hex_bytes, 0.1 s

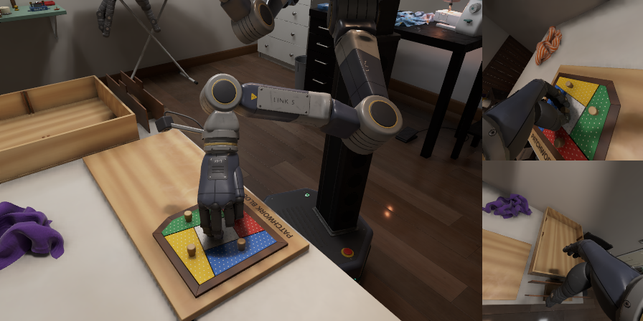R -264 217 889, 0 100 0, -96 0 -28, 96, tips 15 -12 123, 21 106 124, 4 106 125, -13 107 122, -28 104 102. L -51 468 481, 3 100 0, 4 0 100, 9, tips 15 -32 125, 24 -56 126, 6 -57 126, -10 -41 65, -22 -39 59. Camera 506, -1 56 83, 100 1 0

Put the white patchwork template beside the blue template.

8008008008008008000008008008008008008008008008008008008008008008008027FB808800800800EC67FD8238078027F38028007ED800800800800800800800
